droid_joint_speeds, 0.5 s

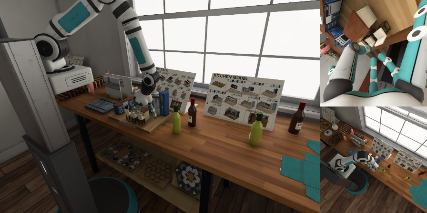R joints 52 49 115 31 44 105, 345 -219 141, 5 51 -86, -100 8 -1, 24, tips 0 -20 146, 112 -36 130, 12 16 146, -12 16 146, -112 -37 130. Torso joints 867. Base. Camera -323 -886 614, 71 54 -45, 58 -81 -6

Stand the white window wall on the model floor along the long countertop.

[0.00, -0.05, 0.02, -0.02, 0.02, 0.02, 0.84, 0.000, 0.000, 0.000, -0.001, 0.000, 0.001, 0.000, 0.000, 0.000, 0.000, 0.000, 0.000, 0.000, 0.000, 0.000, 0.000, 0.000, 0.000, 0.000]
